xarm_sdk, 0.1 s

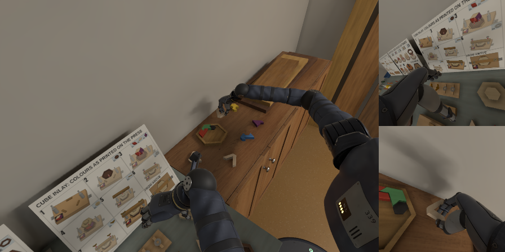R 423 -695 887, 1 0 -100, 64 -77 0, 11, tips 15 34 124, 23 60 125, 6 60 125, -10 41 57, -21 41 52. L 610 7 1055, 0 0 -100, -100 0 0, 96, tips 15 12 123, 21 -106 124, 4 -106 125, -13 -107 122, -28 -104 102. Camera 472 272 1651, 13 -74 -66, -99 -10 -8
right.set_servo_cartesian([423.1, -695.1, 886.7, 179.8, -0.3, 39.6])
right.set_gripper_position(94)
right.move_thumb(15.0, 34.1, 124.0)
right.move_index(23.0, 59.8, 125.3)
right.move_middle(6.0, 59.7, 125.1)
right.move_ring(-10.0, 40.7, 57.2)
right.move_little(-21.4, 40.5, 52.2)
left.set_servo_cartesian([610.4, 6.8, 1055.1, 180.0, 0.0, -90.0])
left.set_gripper_position(850)
left.move_thumb(15.1, 12.0, 123.1)
left.move_index(21.1, -105.7, 124.2)
left.move_middle(4.0, -106.2, 125.3)
left.move_ring(-12.5, -106.9, 121.6)
left.move_little(-28.1, -104.4, 102.2)

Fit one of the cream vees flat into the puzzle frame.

right.set_servo_cartesian([436.4, -665.4, 886.4, 179.8, -0.3, 56.6])
right.set_gripper_position(0)
right.move_thumb(17.0, 51.7, 118.0)
right.move_index(21.7, 50.6, 122.2)
right.move_middle(5.5, 51.0, 121.2)
right.move_ring(-10.4, 40.9, 56.9)
right.move_little(-21.3, 41.2, 51.5)
left.set_servo_cartesian([610.4, 6.7, 1055.1, 180.0, 0.0, -90.0])
